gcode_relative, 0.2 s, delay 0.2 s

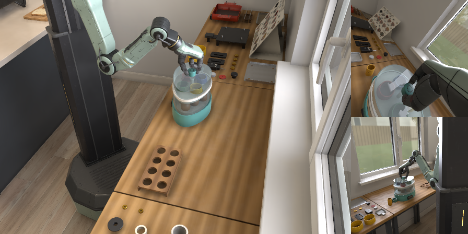R 429 307 216, -1 6 -100, 37 93 5, 13, tips 20 35 148, 21 80 150, 8 54 76, -14 52 67. Base. Camera 1420 -423 957, -65 42 -63, 55 83 -1

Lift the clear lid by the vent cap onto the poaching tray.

G91 G1 X0.3 Y0.1 Z-2.6 A-0.2 B-0.2 C0.0 S0.0
